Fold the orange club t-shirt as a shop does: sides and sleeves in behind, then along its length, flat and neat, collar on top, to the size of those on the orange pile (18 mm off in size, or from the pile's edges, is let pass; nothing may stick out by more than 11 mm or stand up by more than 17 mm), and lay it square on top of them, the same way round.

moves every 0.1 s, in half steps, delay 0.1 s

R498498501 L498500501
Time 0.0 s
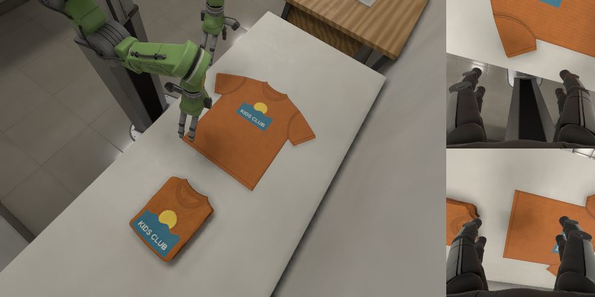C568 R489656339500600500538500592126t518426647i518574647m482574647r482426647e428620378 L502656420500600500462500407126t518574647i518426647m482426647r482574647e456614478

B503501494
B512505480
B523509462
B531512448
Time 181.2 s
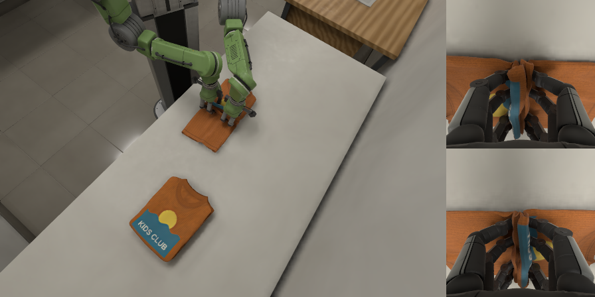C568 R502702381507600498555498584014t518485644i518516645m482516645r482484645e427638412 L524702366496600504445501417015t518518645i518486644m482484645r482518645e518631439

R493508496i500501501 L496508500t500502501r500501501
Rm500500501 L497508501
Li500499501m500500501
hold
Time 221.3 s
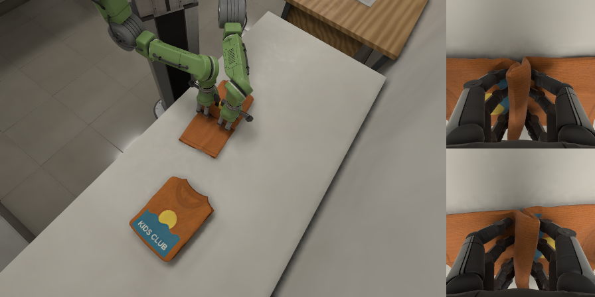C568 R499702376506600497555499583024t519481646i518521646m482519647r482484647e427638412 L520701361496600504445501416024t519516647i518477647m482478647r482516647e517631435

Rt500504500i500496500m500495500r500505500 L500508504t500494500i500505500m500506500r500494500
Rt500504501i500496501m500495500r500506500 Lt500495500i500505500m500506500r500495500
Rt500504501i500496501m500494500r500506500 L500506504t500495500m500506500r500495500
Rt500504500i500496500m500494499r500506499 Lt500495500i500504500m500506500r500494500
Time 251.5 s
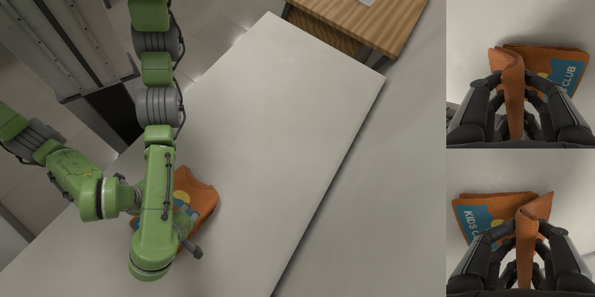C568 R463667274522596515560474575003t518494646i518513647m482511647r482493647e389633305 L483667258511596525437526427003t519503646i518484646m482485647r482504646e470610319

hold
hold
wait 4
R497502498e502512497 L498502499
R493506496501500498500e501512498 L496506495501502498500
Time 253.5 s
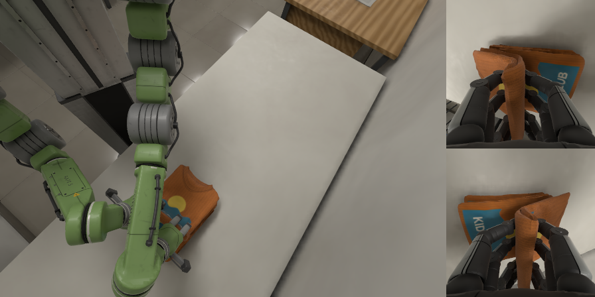C568 R457677267528593522558465573003t518494646i518513647m482512647r482493647e385637306 L477677251517593532438535430003t519503646i518484646m482485647r482504646e466612307

R487518490505500496500 L488516489504502497500
R490516490504500497500 L487516490505500496500
R490516490504500497500 L489516491503500495500
R490514490504500497500 L490514490502500497500r500465474
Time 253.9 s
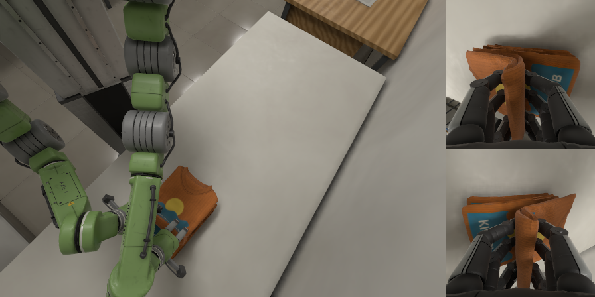C568 R455680265531592525557461572003t518494646i518513647m482512647r482493647e385637306 L474680248520592535439539431003t519503646i518484646m482485647r482504646e464611302

R489512491504500497500 L491512492504502497500
R491510492505498496500 L491510492
R492510493 L492508493502500497500
R494508494501500498500 L494506494
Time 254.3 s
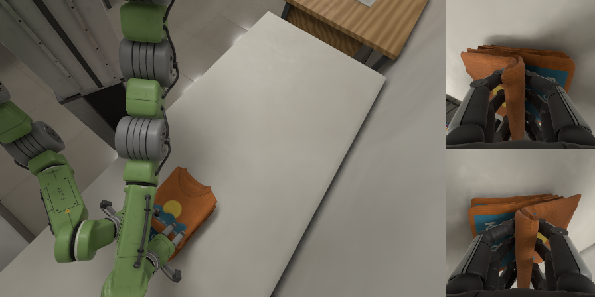C568 R453683263533590529555457571003t518494646i518513647m482512647r482493647e385637305 L472683246522590537439542433003t519503646i518484646m482485647r482504646e463609297

R497504498 L497502498501500498500
hold
R499498502500500500500
hold
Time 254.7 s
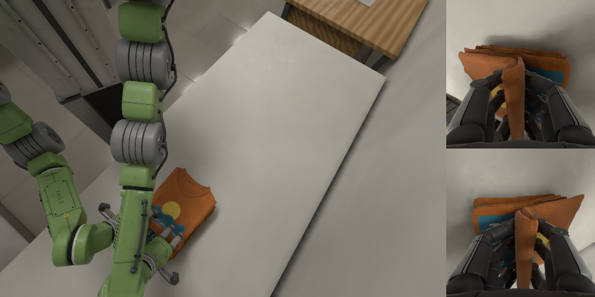C568 R452684262533590529555457571003t518494646i518513647m482512647r482493647e385637305 L472684245523590538440544433003t519503646i518484646m482485647r482504646e462608296

L499498502
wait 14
R498500499501500498500 L499498502
R497500498 L497500498
R495500497 L495500497503500499500
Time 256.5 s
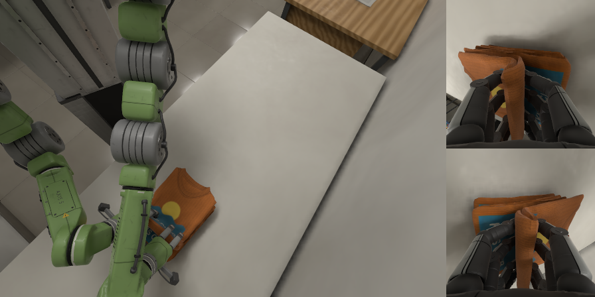C568 R452684261534589529555456571003t518494646i518513647m482512647r482493647e385637305 L472684245523590538440544433003t519503646i518484646m482485647r482504646e462608296

R494502494503500499500 L493500496
R492502493 L492500493
R492502493501500498500 L492500493501502498500
R494502494501500498500 L494500494
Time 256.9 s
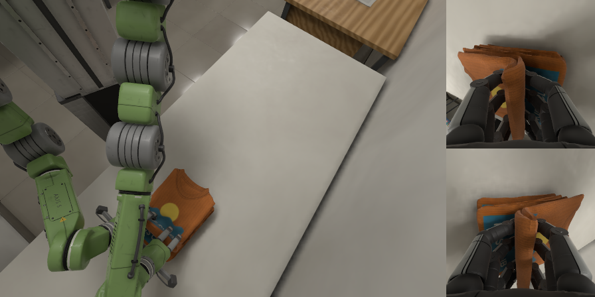C568 R451684260534589530555455570003t518494646i518513647m482512647r482493647e385637304 L470685243523589539440545434003t519503646i518484646m482485647r482504646e461605292

R493502496 L493500496503500499500
R493500496501500498500 L495500497
R495500497 L497498498
L497500501
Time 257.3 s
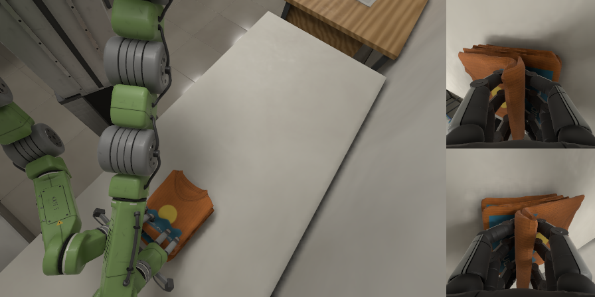C568 R449685259536588531554453570003t518494646i518513647m482512647r482493647e385637304 L469685242524588541440547435003t519503646i518484646m482485647r482504646e460602288

hold
R501500503
hold
hold
hold
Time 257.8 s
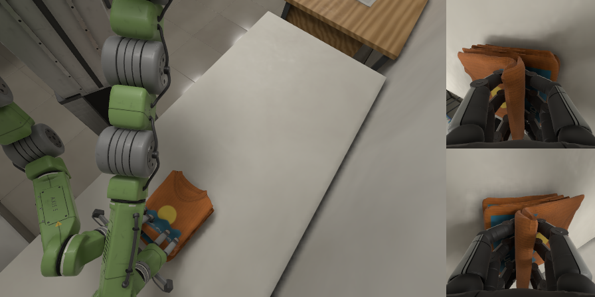C568 R449685258536588531554453570003t518494646i518513647m482512647r482493647e385637304 L469685242524588540440546435003t519503646i518484646m482485647r482504646e460602288

L503498504
hold
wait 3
R498500499 L499498502501500498500
R497500498 L497498501
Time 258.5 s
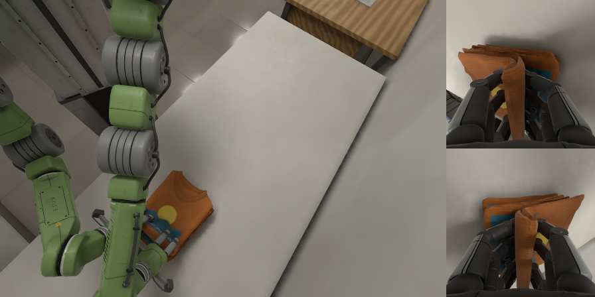C568 R449685258536588531554453570003t518494646i518513647m482512647r482493647e385637304 L469685242525588541440547435003t519503646i518484646m482485647r482504646e460601288

R495498497500498500500 L494496499
R495498497 L496498500
R497500498 L497496501498500499500
hold
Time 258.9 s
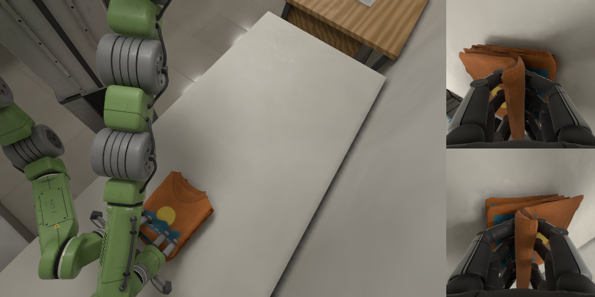C568 R448685257536588532553453570003t518494646i518513647m482512647r482493647e385637303 L468685241525588541441547435003t519503646i518484646m482485647r482504646e459600287

L500498504
hold
hold
R498496499t500524485i500462476r500539473 L497496501t499475484i500538478m500539476r500465475
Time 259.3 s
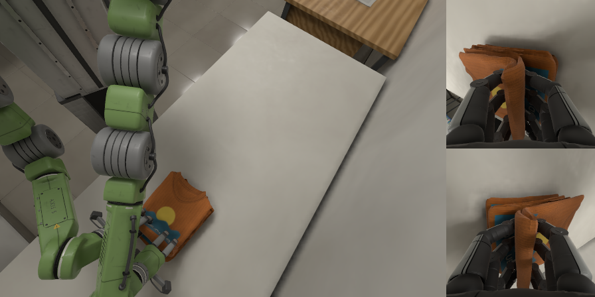C568 R448685257536588532553453570003t518494646i518513647m482512647r482493647e385637303 L468685241525588540441547435003t519503646i518484646m482485647r482504646e459600287

R497492498t500516490i500471484m500471483r500528482 L497492498t499484490i500529485m500530484r500476484
R495490497t500498498i500492495m500492495r500505495 L495490497t500504498i500510496m500510495r500499496
R495492497502502501500t500486500i500507499m500508499r500488499 L495490497t500517500i500496500m500495499r500516500
R498494499t500485501i500511500m500511500r500485500 L497492501t500518501i500493501m500492500r500518501
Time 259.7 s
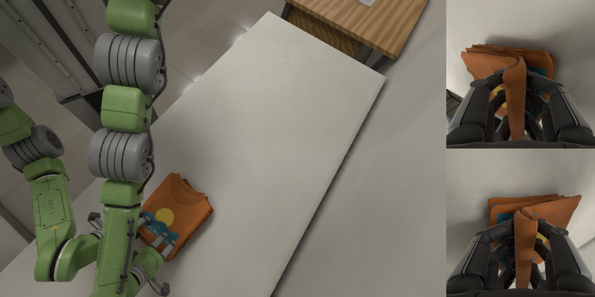C568 R447683256535588532554453570008t518488645i518512645m482512646r482489646e385637303 L467683240525588540441547435009t519511646i518486645m482486646r482509645e459597285

Rt500487501i500512501m500513501r500485500 Lt500516501i500490501m500490501r500517501
Rt500495501i500506501m500507501r500493500 Lt500506501i500495501m500495501r500508501
R501498503t500500501i500501500m500502500r500499500 Lt499500500r500501500
Rt500501500i500498500m500497500r500502500 Li500502500m500501500
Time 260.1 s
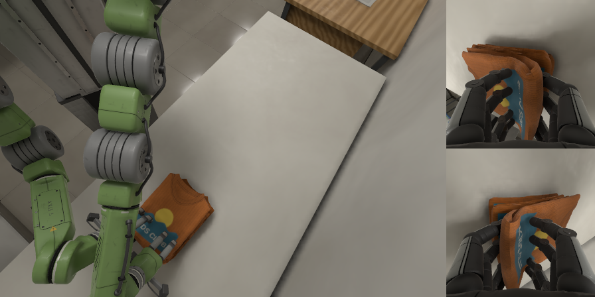C568 R447683256535588532554453569030t518477647i518523646m482523647r482477646e386637302 L467683239525588541441547435031t518524647i518477647m482477647r482524647e458597285

Rt500508497i500489497m500488496r500512497 Lt500494498i500509498m500508498r500491498
Rt500513495i500481494m500480493r500519494 Lt501491497i500514496m500514496r500486496
Rt500509497i500487496m500486496r500513496 Lt501494498i500509497m500509497r500491497
Rt500503500i500496499m500496500r500504499 Li500503500m500503500r500497500
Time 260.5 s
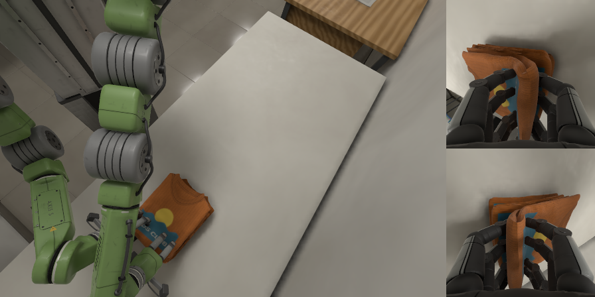C568 R447683256535588532554453569006t518487643i518510643m482510643r482489643e386637302 L467683239525588541441547435012t519516645i518489644m482488644r482513644e458597285

Rt500499502i500501502m500499501r500500501 Lt500500501i500499501m500499501r500501501
Rt500499502i500502502m500501501r500499501 Lt500501501i500498501m500498501r500502501
Rt500499501i500502501m500501501r500499501 Li500498501r500502501
Ri500502501r500499501 Lm500499501
Rm500501501 Lt500501501i500498501m500499501
Rt500499501i500502501r500499501 Lm500499501r500501501
Rm500501501
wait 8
R501494503497500501500 L502494505499502502500
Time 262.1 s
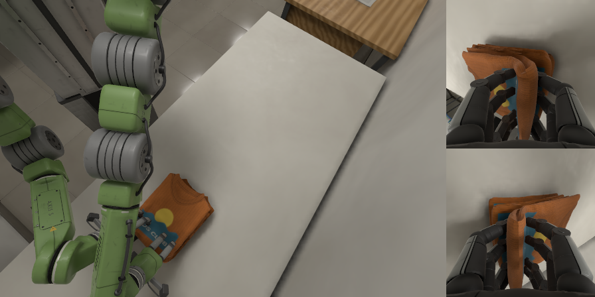C568 R447683256535588532554453569014t518484646i518514646m482514646r482485646e386637302 L467683239525588541441547435017t519518646i518485646m482485646r482517647e459597285

R503490504 L503490506
R502490505496500503500 L504488509498500503500
R502490505 L502488508
L501492507
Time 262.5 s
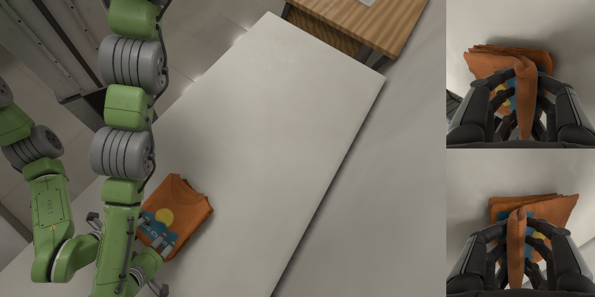C568 R447682256534589530555455570014t518484646i518514646m482514646r482485646e385637303 L467682240524589539440545434017t519518646i518485646m482485646r482517647e459601288

hold
L501498503
hold
Rr500499500 L501498503m500499500
